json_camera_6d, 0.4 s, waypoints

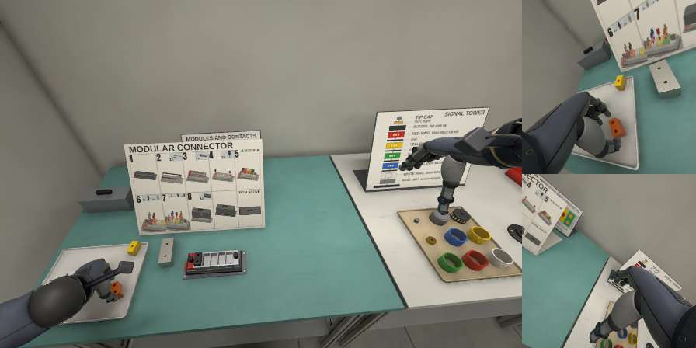R 326 22 443, 0 73 68, -10 -68 73, 96, tips 15 -12 123, 21 106 124, 4 106 125, -13 107 122, -28 104 102. L -389 294 575, 0 74 68, 54 57 -62, 29, tips 15 -17 124, 15 -77 125, 6 -44 74, -10 -40 66, -22 -39 60. Base. Head -6 43. Camera 655, 0 -73 -68
{"right": {"position": [0.326, 0.022, 0.443], "rotation": [-0.995, 0.069, -0.075, -0.102, -0.677, 0.729], "gripper": 0.096, "thumb": [0.015, -0.012, 0.123], "index": [0.021, 0.106, 0.124], "middle": [0.004, 0.106, 0.125], "ring": [-0.013, 0.107, 0.122], "little": [-0.028, 0.104, 0.102]}, "left": {"position": [-0.389, 0.294, 0.575], "rotation": [0.841, -0.366, 0.398, 0.541, 0.569, -0.619], "gripper": 0.029, "thumb": [0.015, -0.017, 0.124], "index": [0.015, -0.077, 0.125], "middle": [0.006, -0.044, 0.074], "ring": [-0.010, -0.040, 0.066], "little": [-0.022, -0.039, 0.060]}, "base": [0.000, 0.000, 0.000], "head": [-0.102, 0.748]}

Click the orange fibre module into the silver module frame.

{"right": {"position": [0.326, 0.022, 0.444], "rotation": [-0.995, 0.069, -0.075, -0.102, -0.677, 0.729], "gripper": 0.096, "thumb": [0.015, -0.012, 0.123], "index": [0.021, 0.106, 0.124], "middle": [0.004, 0.106, 0.125], "ring": [-0.013, 0.107, 0.122], "little": [-0.028, 0.104, 0.102]}, "left": {"position": [-0.389, 0.302, 0.583], "rotation": [0.841, -0.367, 0.397, 0.540, 0.570, -0.619], "gripper": 0.028, "thumb": [0.015, -0.017, 0.124], "index": [0.015, -0.076, 0.125], "middle": [0.006, -0.044, 0.075], "ring": [-0.010, -0.040, 0.066], "little": [-0.021, -0.039, 0.059]}, "base": [0.000, 0.000, 0.000], "head": [-0.102, 0.748]}
